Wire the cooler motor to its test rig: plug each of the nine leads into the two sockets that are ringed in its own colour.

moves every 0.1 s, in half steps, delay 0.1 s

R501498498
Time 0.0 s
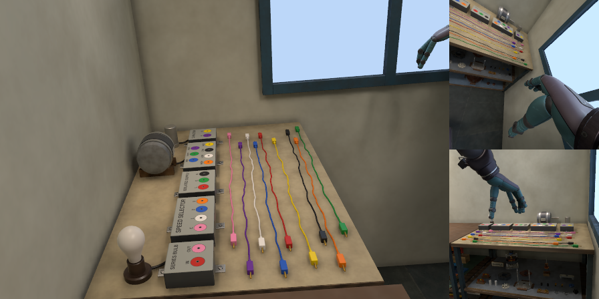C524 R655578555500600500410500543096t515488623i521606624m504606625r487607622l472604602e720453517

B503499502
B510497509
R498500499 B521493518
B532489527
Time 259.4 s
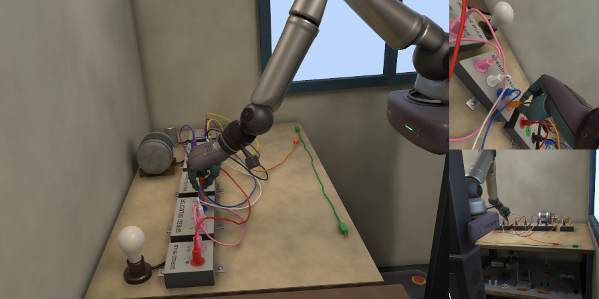C524 R474625473480592534404487476000t513537624i516555626m507544565r490541557l479540552e555507488

Rl500500502
Rt503508498i501493498r500500502
R504508501t503506498
R507510501t503507498i501492498r500500499l501500500
R510514501t503505499i501494498m500500499l501500499
R511518502t503503499i501495498m500501500r500500499
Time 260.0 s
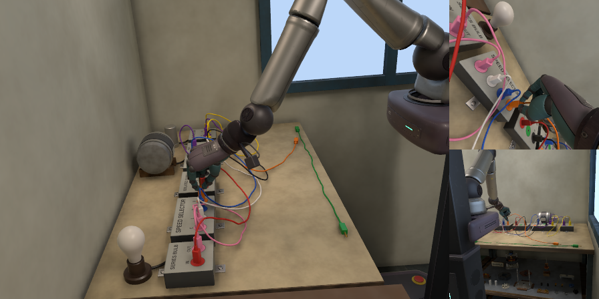C524 R474625473480592534404487476000t513538624i516556626m507544566r490541560l478541554e555507488

R511520502t503502500i501496499m500500501r500500501l500500501
R508524499m500500502r500500502l500499502e488516508
R508524499t503503499i501493498m500499502
R508526499t503504499i502491497m499500500l501500500
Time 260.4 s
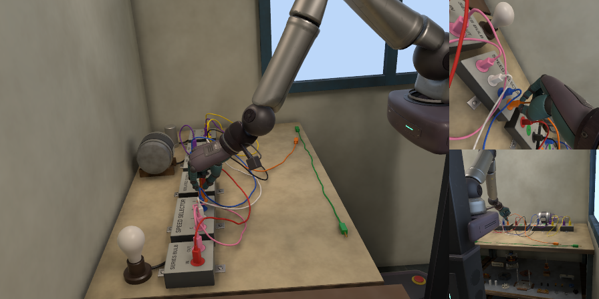C524 R474625473479592534404487477000t513538624i516557626m507544567r490541560l478541554e554507488

R509526502t503503499i501493498m500500499r500500499
R509520505t503502500m500500499
R506514505t503503500i501492498
R499502504t503503499
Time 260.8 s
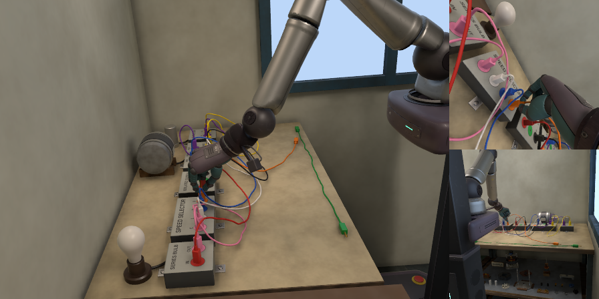C524 R474626473479592534404486476000t512539623i516558626m506544567r490541560l479540554e554508489

R497498503t503502500i501492498
R497498503t503501499i501494498
R500498503t502502500i500496499m500500501r500500501l500500501
Rt502502500i500497499m500500502
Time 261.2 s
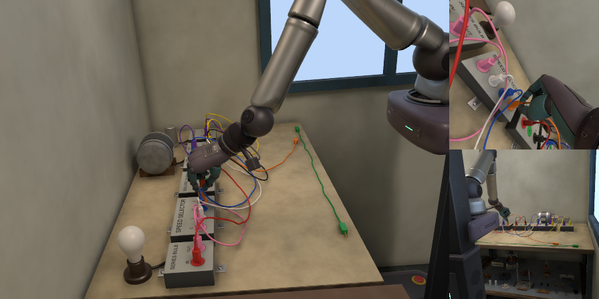C524 R474626473480592534404488476000t513537624i516556626m506544567r490541560l479540554e554508489

Rt502502500m500500503r500500502l500499502
Rt502501500i501498499r500499502
Rt501501500
Ri500499500m500500499r500500499l500501499
Rt500499500i500501500l500501499
Rt500496500i499503500
Rt500494500i499505500
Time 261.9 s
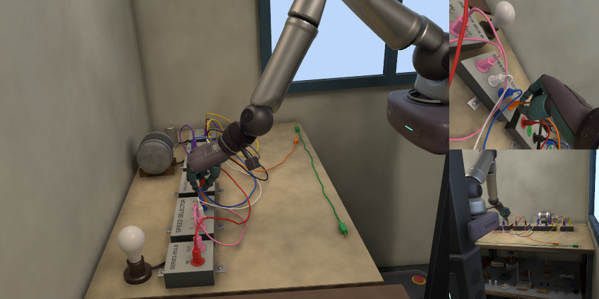C524 R474626473480592534404488476000t513537624i516557626m507544569r490541561l478540555e554507489

Rt501490500i499510499m500500502r500500502l500500501
Rl500500502
Rt501497500i499504500m500500502
R503496500m500500502r500500502l500500502
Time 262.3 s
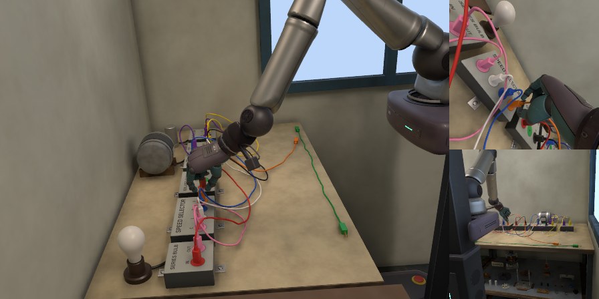C524 R474626473480592534404488476011t514528624i515565625m507544570r490541562l478540556e554508489

R505488497i500499500m500500502r500500502
R508476491t501501500m500500502r500500502
R516450485i500499500m500500502
R526424480r500499501l501499501
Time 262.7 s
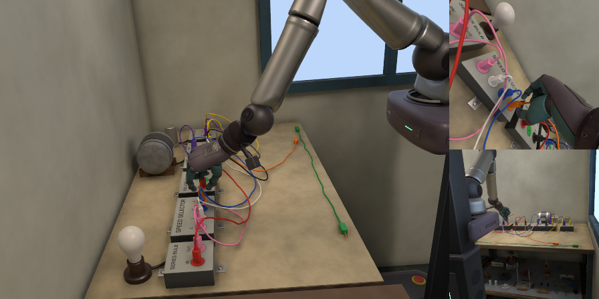C524 R474625472480592534404488476011t514528624i515565625m507544573r490541564l478540558e555507488

R542402494500502500500r500499501
R557396520501504498500
R571410556503506497500
R580430585503506497500
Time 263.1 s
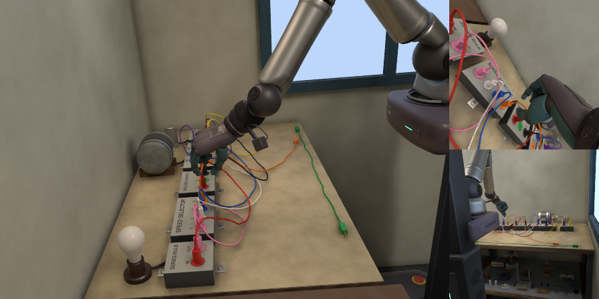C524 R480611471480592534403488477011t515529624i515565626m507544574r490540566l479539559e565496487

R584456605503508497500
R585474616503508497500
R582490622504508495500e555464553
R581498623504508495500
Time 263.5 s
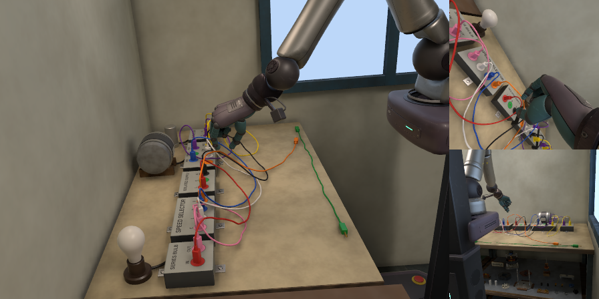C524 R492602486483592536402489481011t515529624i515565626m507544574r490540566l479539559e577485493

R580506625504508495500
R581512623503508497500
R580516625501508496500
R580520625501506496500
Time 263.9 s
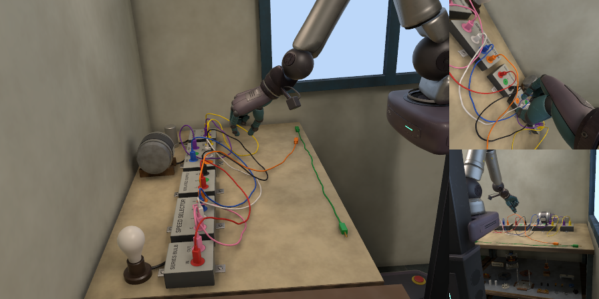C524 R503602504486591539402491484011t515529624i515565626m507544574r490540566l479539559e585481503

R578522624503506497500
R577526622503508497500
R575530621503508497500
R575532621504508495500e523512583
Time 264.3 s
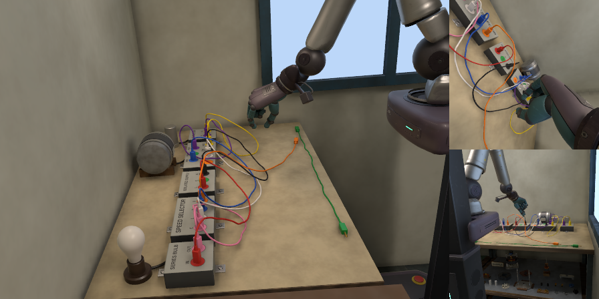C524 R517606527489591540401494488011t515529624i515565626m507544574r490540566l479539559e589480514

R576536619504508495500e526518589
R576538619503508497500e528522590
R575542618503508497500e526528592
R575546618503506497500e528532593
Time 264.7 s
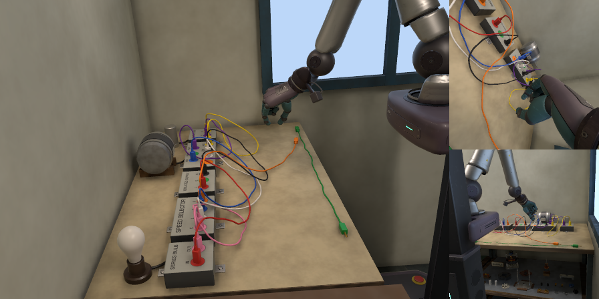C524 R529611547493590542400496493011t515529624i515565626m507544574r490540566l479539559e593483528

R572552615503506497500e529540594
R573558611503508497500e529548594
R567562600503508497500
R559564588503508497500
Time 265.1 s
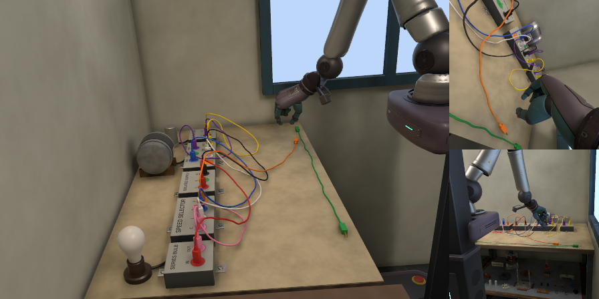C524 R540620566497590544400498497011t515529624i515565626m507544574r490540566l479539559e597489543

R544558565503506497500
R530548545504506498500
R519532524
R511518512
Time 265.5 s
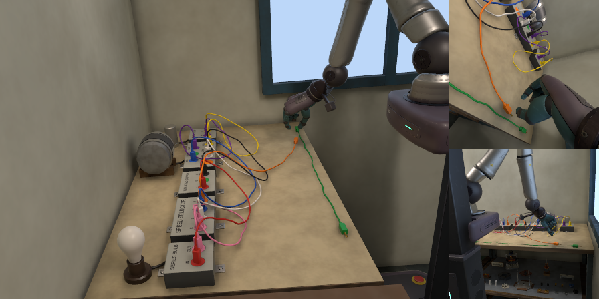C524 R548629578500589545400499501011t515529624i515565626m507544574r490540566l479539559e599497554

hold
hold
hold
hold
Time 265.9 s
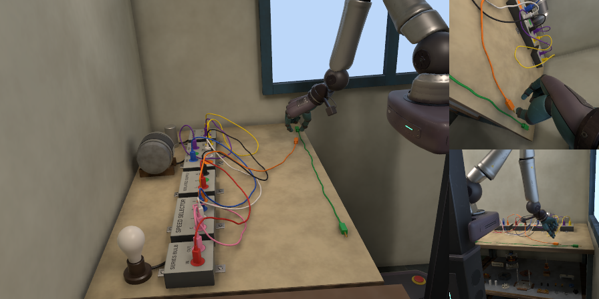C524 R549632580500589546400500502011t515529624i515565626m507544574r490540566l479539559e598499556

hold
hold
R501500496
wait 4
R499504502504502498500
